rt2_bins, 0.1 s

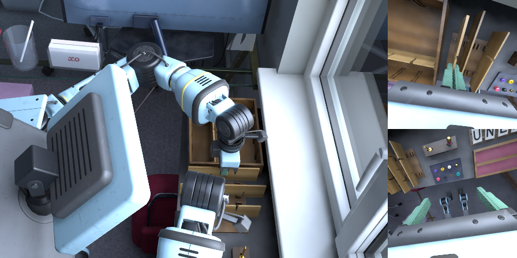R 495 -63 259, 0 0 -100, 0 -100 0, 110. L 590 235 93, 0 0 -100, 1 -100 0, 3. Base. Camera 422 -515 1228, 6 61 -79, 100 -1 7

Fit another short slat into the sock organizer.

0 128 128 128 128 128 128 0 128 130 139 128 128 128 255 128 128 128
